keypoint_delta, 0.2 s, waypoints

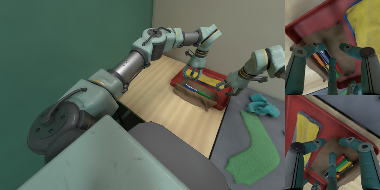R 475 408 376, 16 95 27, -64 31 -70, 36, tips 0 -26 146, 23 13 147, -23 13 147. L 314 403 493, 6 100 5, 60 -8 80, 36, tips 0 26 147, 22 -13 147, -22 -13 147. Base. Camera 482, 0 77 64, 100 0 0

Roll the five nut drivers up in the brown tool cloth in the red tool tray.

R499503510503500499496502494t500500500i500500500m500500500 L500505512509495514505502507t500501500i500500500m500499500 B500500500
